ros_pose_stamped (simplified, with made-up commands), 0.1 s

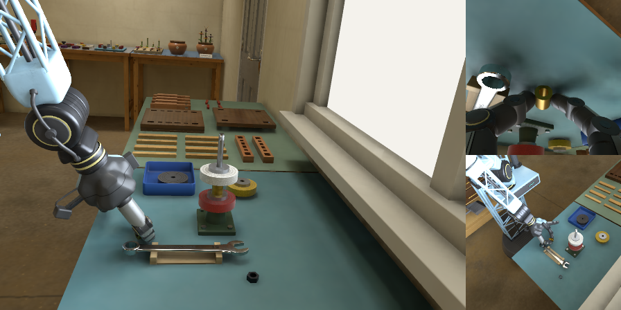R 545 -56 25, 43 25 -87, -50 87 0, 19, tips 0 -23 176, 30 123 158, 0 20 178, -30 121 160. Camera 617 -749 441, 14 93 -34, 99 -12 8
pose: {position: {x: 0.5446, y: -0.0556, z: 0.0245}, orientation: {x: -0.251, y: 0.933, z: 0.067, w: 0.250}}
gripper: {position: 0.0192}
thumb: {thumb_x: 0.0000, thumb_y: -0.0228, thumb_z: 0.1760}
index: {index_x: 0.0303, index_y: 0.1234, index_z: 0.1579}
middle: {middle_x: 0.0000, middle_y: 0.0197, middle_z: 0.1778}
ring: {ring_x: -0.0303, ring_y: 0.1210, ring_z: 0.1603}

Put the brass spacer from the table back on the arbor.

pose: {position: {x: 0.5443, y: -0.0551, z: 0.0285}, orientation: {x: -0.250, y: 0.933, z: 0.070, w: 0.249}}
gripper: {position: 0.0022}
thumb: {thumb_x: 0.0000, thumb_y: -0.0137, thumb_z: 0.1731}
index: {index_x: 0.0303, index_y: 0.1159, index_z: 0.1639}
middle: {middle_x: 0.0000, middle_y: 0.0062, middle_z: 0.1729}
ring: {ring_x: -0.0303, ring_y: 0.1141, ring_z: 0.1658}
